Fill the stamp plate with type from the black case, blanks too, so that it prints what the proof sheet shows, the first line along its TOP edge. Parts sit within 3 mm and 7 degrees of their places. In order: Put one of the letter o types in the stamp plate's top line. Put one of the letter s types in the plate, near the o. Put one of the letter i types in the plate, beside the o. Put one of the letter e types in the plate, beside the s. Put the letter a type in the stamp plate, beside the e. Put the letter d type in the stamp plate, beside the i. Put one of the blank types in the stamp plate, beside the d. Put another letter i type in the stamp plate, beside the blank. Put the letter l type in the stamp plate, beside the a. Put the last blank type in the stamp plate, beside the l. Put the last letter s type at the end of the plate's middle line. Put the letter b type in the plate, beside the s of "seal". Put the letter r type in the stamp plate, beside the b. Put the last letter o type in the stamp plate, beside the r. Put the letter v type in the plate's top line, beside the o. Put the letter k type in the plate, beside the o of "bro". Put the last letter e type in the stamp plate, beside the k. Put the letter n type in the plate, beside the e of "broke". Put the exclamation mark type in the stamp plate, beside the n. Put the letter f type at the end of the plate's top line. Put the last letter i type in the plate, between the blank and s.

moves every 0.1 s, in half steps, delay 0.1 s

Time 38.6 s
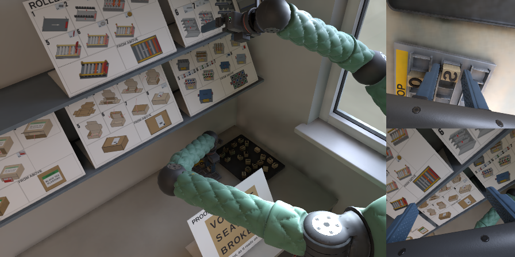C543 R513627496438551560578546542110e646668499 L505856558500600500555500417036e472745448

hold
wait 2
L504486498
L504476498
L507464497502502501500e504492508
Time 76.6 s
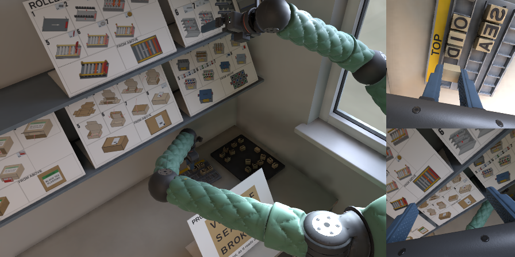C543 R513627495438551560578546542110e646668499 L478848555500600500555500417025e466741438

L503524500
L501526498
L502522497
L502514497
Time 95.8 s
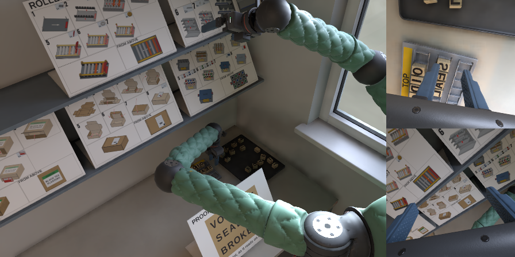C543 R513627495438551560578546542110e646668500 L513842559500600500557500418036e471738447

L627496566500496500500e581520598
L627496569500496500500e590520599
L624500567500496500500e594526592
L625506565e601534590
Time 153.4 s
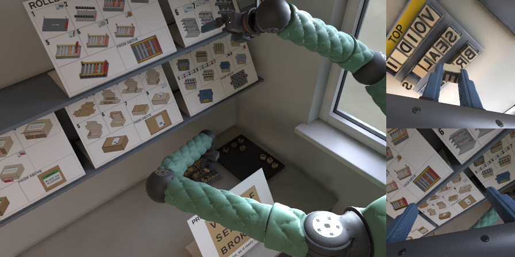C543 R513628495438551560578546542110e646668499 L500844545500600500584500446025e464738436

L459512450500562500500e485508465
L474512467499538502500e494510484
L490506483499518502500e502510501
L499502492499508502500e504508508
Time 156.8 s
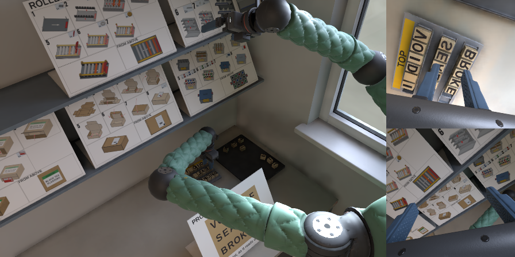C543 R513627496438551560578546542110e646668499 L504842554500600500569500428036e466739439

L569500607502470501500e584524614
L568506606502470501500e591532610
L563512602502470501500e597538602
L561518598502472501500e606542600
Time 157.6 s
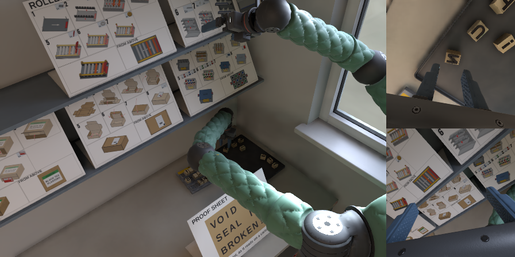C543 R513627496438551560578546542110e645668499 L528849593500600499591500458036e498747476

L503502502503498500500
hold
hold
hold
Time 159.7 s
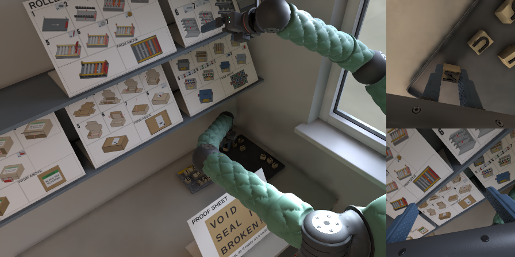C543 R513627496438551560578546542110e645667499 L528856595501600500591500459025e503752479

L496442485499504502500
L489446470499508502500
L473454447500512500500e460480470
L461468424500518500500e444482451
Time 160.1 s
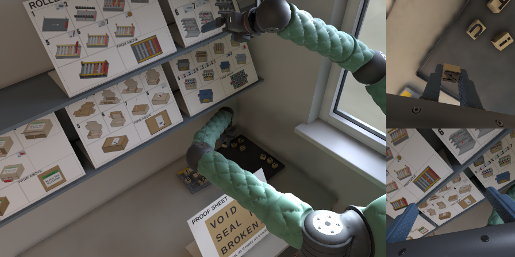C543 R513627496438551560578546542110e645667499 L526845591500600500589500455025e497746475

L447480402500522500500e433488439
L441492393498526499500e433496429
L436498389498526499500e434500420
L433498390498528499500e438500418
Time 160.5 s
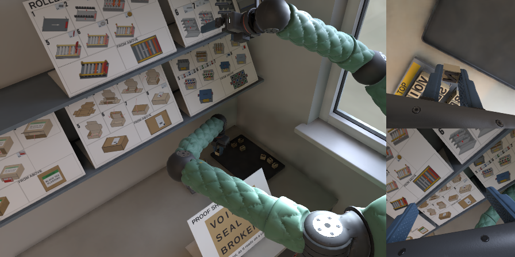C543 R513628495438551560578546542110e645668499 L515842571500600501581500441025e480740459

L427500391500528500500e442500416
L426504393499528502500e447502415
L429508399499526502500e457506421
L435512404498524499500e464506426
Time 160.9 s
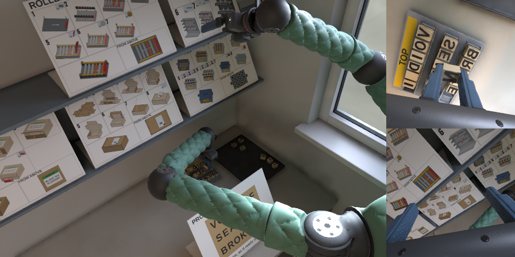C543 R513627496438551560578546542110e646668499 L499843548500600501567501426025e465738438

L446512421498520499500e474502443
L461514441500516500500
L478510465
L491506482499504502500
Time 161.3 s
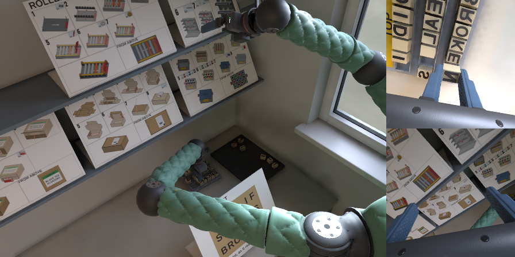C543 R513627495438551560578546542110e646668499 L488847533500600500556500417025e458737422

hold
hold
hold
hold
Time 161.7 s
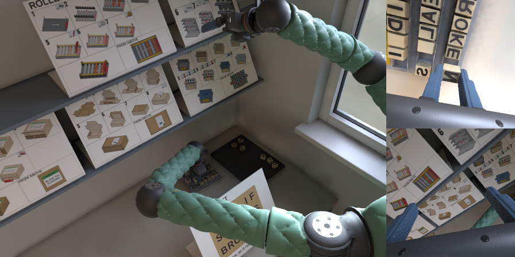C543 R513627496438551560578546542110e646668500 L487848532500600500555500417025e457738421

L501508496
L501520498
L501526498
L503526500
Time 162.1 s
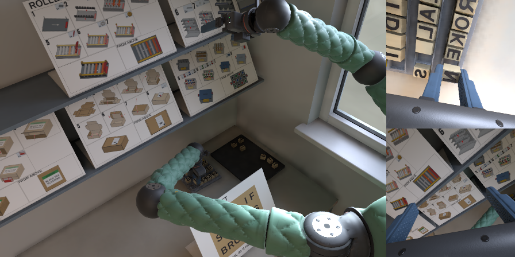C543 R513627495438551560578546542110e646668499 L487851532500600500555500417025e458739421

L503522500
L504516498
L502508497
L502504497500500500511
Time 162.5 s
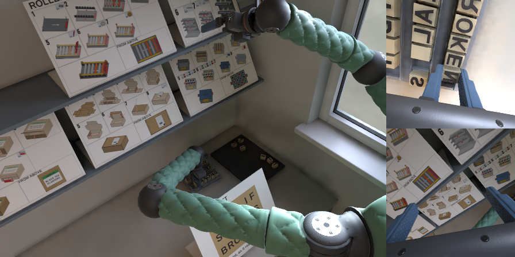C543 R513627496438551560578546542110e646668499 L487856532500600500555500417025e458741423

L501502496
hold
hold
hold
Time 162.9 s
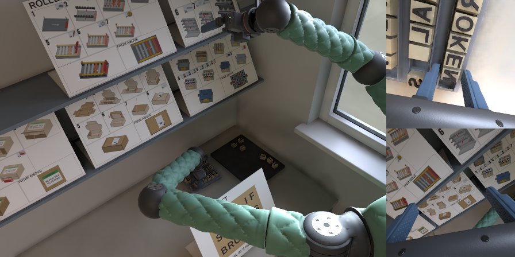C543 R513627495438551560578546542110e646668499 L487857532500600500555500417036e458742423

hold
hold
hold
L503486500
L503476500
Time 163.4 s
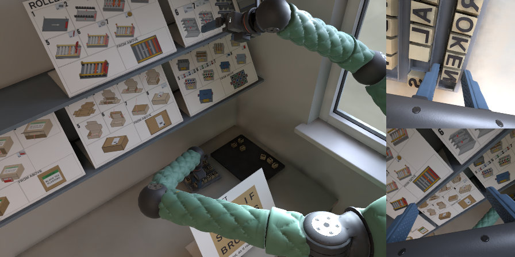C543 R513627496438551560578546542110e646668499 L487857532500600500555500417036e458741423

L506464502500498500500
L514456505500494500500
L532450520500482500500e511490530
L551452538500470500500e521494551
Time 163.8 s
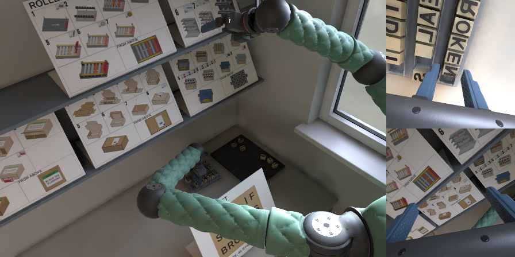C543 R513627496438551560578546542110e646668499 L488850533500600500557500418036e458740422

L577460561500456500500e534500577
L594474575500444500500e548508599
L609484585500438500500e558514606
L612490588500434500500e568518613
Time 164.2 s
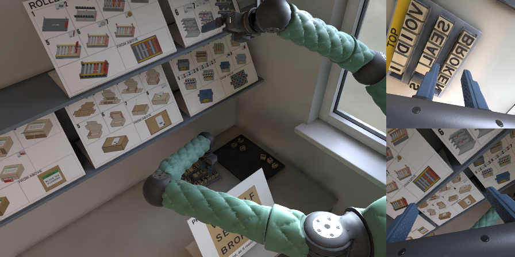C543 R513627496438551560578546542110e646668500 L502843545500600500579500439036e463738434

L615494590500432500500
L611496589502432501500
L608500590502432501500e591528607
L606506596500432500500e604530609
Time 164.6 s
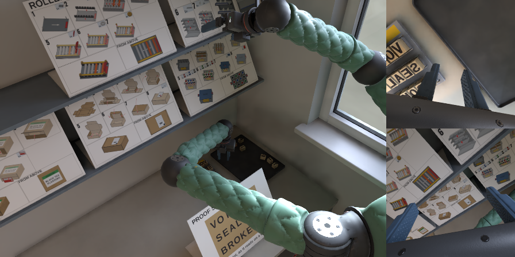C543 R513627496438551560578546542110e646668499 L526842564500600500599500484036e477740456

L592512598500436500500e611536604
L582520599502440501500e615542594
L564524586503450500500e606544579
L542522566503462500500
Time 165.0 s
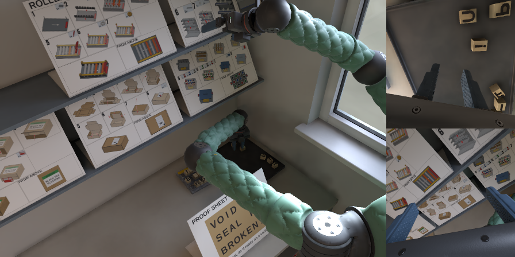C543 R513628496438551560578546542110e645668499 L546846586500600499595500532036e498745477

L521518539502476501500
L510510517502488501500
L502500504
hold
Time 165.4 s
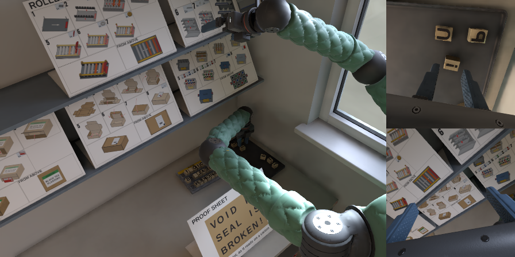C543 R513627496438551560578546542110e645667499 L552850596500600499587500550036e509750484

hold
L501498498
hold
hold
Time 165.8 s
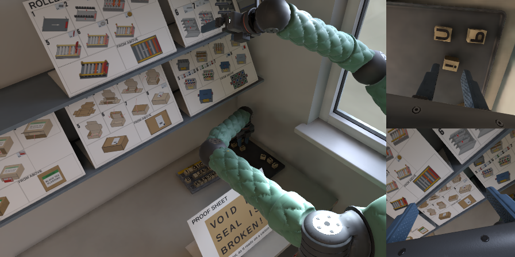C543 R513627495438551560578546542110e645667499 L552850596500600500587500550036e510750484

L501508498
L501522498500498500500
L501528498
L501528498
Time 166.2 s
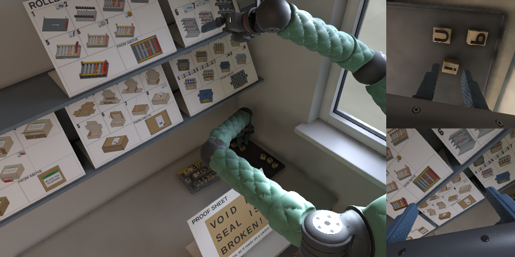C543 R513627496438551560578546542110e645667499 L552853597500600500586500550036e511752485

L501520498
L504510498502500501464
L504502498
hold
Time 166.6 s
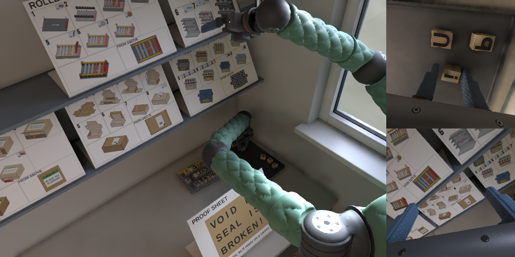C543 R513627496438551560578546542110e645667499 L552858597500600500586500551036e512755485

hold
hold
hold
L502486497
L502474497e515498510
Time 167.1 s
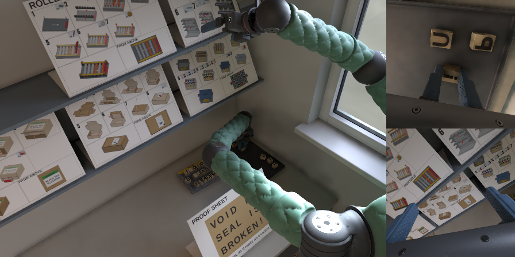C543 R513627496438551560578546542110e645667499 L552858597500600500586500551025e512755485

L502458497e510488510
L501448496500502500500e505486506
L493444485500508500500
L479446471500514500500
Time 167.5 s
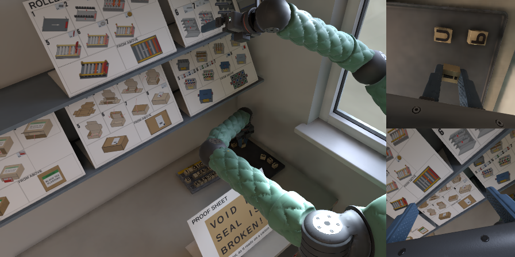C543 R513627496438551560578546542110e645667499 L552850596500600500587500549025e510750484

L461454448500528500500
L441470427498540499500e439486455
L422482412498552499500
L411490404499560502500
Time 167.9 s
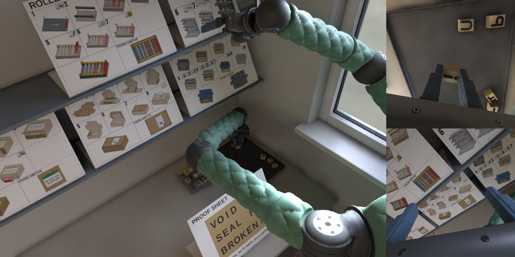C543 R513627495438551560578546542110e645667499 L541842584500600501596500528025e496744475

L406498398499562502500e424498423
L403498401497562500500e431496420
L398496402497562500500e432498412
L400496406498562499500e440498414
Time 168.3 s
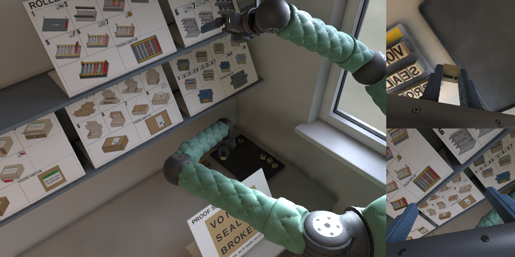C543 R513627495438551560578546542110e645668499 L520842563500600500598500482025e477740456

L398502405500562500500e446498416
L398504405500562500500e450500411
L401508407499560502500e458500417
L409512414499556502500e467504426
